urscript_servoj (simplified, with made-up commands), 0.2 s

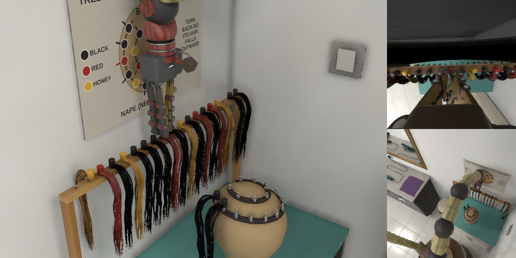R joints -12 45 20 69 0 46 3, 729 148 1085, 0 -1 -100, 16 -99 1, 20. Torso joints 477. Base. Camera 15 746 1543, 64 -62 -45, -70 -72 0
servoj([-0.2091, 0.7888, 0.3451, 1.1986, -0.0059, 0.8049, 0.0479])
rq_move(217)
set_torso([0.477])
set_base([0.000, 0.000, 0.0000])

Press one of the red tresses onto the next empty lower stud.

servoj([-0.2093, 0.7893, 0.3478, 1.2001, -0.0061, 0.7988, 0.0482])
rq_move(216)
